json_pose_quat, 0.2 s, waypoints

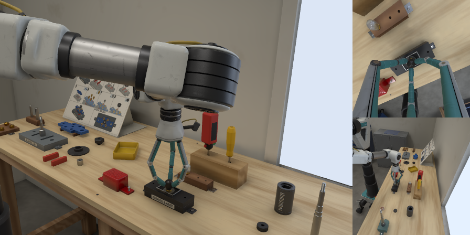R 472 -159 64, 0 0 -100, -73 -68 0, 23, tips 0 -19 197, 15 9 197, -15 9 197. Base. Camera -68 -851 567, 60 74 -32, 78 -62 2
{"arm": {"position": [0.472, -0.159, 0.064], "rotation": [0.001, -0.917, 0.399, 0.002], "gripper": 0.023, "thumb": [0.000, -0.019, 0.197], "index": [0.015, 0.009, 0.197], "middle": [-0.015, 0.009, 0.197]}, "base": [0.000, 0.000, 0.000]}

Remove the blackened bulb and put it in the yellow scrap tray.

{"arm": {"position": [0.472, -0.158, 0.059], "rotation": [0.001, -0.917, 0.399, 0.001], "gripper": 0.038, "thumb": [0.000, -0.026, 0.199], "index": [0.022, 0.013, 0.199], "middle": [-0.022, 0.013, 0.200]}}
